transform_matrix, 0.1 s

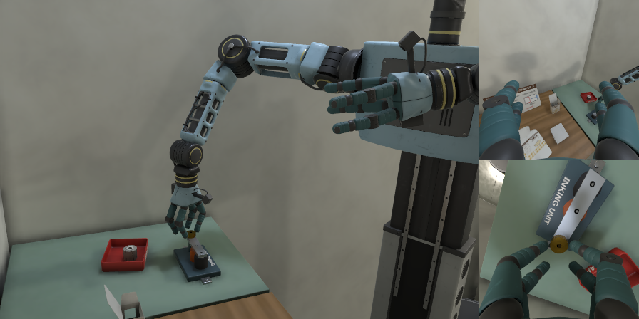R 318 -516 79, 0 0 -100, 100 7 0, 29, tips 18 -23 131, 19 23 131, -19 23 131, -19 -23 131. L 439 -23 512, 54 -81 -22, -83 -56 3, 112, tips 19 66 131, 19 -66 131, -19 -66 131, -19 66 131. Camera 1020 292 620, -72 -63 -30, -67 74 4
right matrix: -0.066 0.998 0.004 0.318 0.998 0.066 0.004 -0.516 0.004 0.004 -1.000 0.079; gripper: 0.029; thumb: 0.018 -0.023 0.131; index: 0.019 0.023 0.131; middle: -0.019 0.023 0.131; ring: -0.019 -0.023 0.131
left matrix: 0.150 -0.829 0.539 0.439 -0.169 -0.559 -0.812 -0.023 0.974 0.030 -0.224 0.512; gripper: 0.112; thumb: 0.019 0.066 0.131; index: 0.019 -0.066 0.131; middle: -0.019 -0.066 0.131; ring: -0.019 0.066 0.131

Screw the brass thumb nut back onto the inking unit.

right matrix: -0.654 0.757 0.007 0.329 0.757 0.654 0.003 -0.511 -0.002 0.007 -1.000 0.079; thumb: 0.019 -0.023 0.131
left matrix: 0.150 -0.829 0.539 0.439 -0.169 -0.558 -0.812 -0.023 0.974 0.030 -0.224 0.512
